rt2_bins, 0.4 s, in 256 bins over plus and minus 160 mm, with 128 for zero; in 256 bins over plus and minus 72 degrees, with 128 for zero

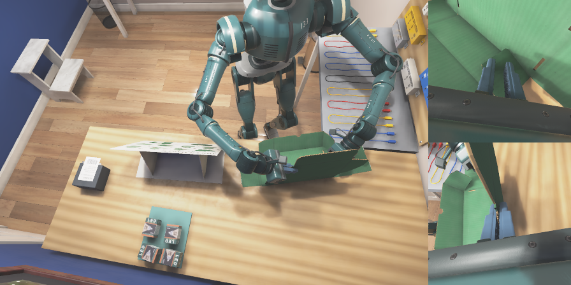R 597 -140 197, 18 80 -57, 98 -16 9, 2. L 600 32 58, 31 -63 -71, 12 77 -63, 16. Base. Camera 787 -399 1035, -42 1 -91, 26 96 -11

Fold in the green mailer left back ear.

0 128 128 128 128 128 128 255 97 155 175 168 123 126 157 128 128 128
